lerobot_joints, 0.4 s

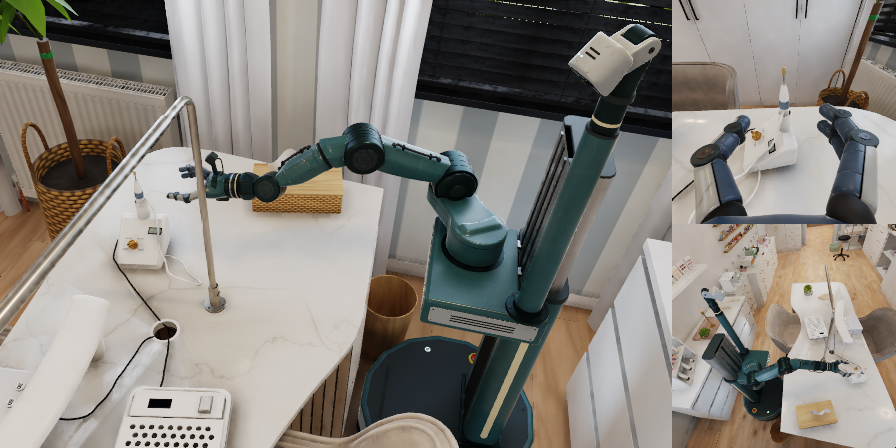R joints 57 -75 61 65 34 -30 61, 766 20 949, 99 3 -16, 4 -100 3, 70, tips 0 -42 122, 10 42 124, -10 42 123. Torso joints 585. Camera 219 1043 1862, 12 -73 -67, -98 -21 6
{"j1.pos": 57.4, "j2.pos": -75.3, "j3.pos": 60.6, "j4.pos": 64.5, "j5.pos": 33.5, "j6.pos": -29.8, "j7.pos": 60.8, "grip.pos": 66, "thumb_x.pos": 0.0, "thumb_y.pos": -42.3, "thumb_z.pos": 122.1, "index_x.pos": 9.7, "index_y.pos": 41.7, "index_z.pos": 123.5, "middle_x.pos": -9.7, "middle_y.pos": 41.6, "middle_z.pos": 123.2, "t1.pos": 585.0}

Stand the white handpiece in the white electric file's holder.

{"j1.pos": 58.7, "j2.pos": -77.0, "j3.pos": 58.7, "j4.pos": 66.6, "j5.pos": 34.0, "j6.pos": -30.0, "j7.pos": 60.4, "grip.pos": 66, "thumb_x.pos": 0.0, "thumb_y.pos": -42.6, "thumb_z.pos": 122.4, "index_x.pos": 9.7, "index_y.pos": 42.1, "index_z.pos": 123.5, "middle_x.pos": -9.7, "middle_y.pos": 41.9, "middle_z.pos": 123.2, "t1.pos": 585.0}
